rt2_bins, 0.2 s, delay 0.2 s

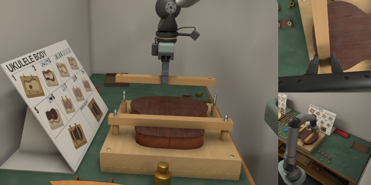R 531 100 160, 0 0 -100, 1 100 0, 27. Base. Camera 545 995 398, 7 -95 -31, -100 -8 1

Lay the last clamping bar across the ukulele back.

0 127 132 118 128 128 128 254 128 128 128
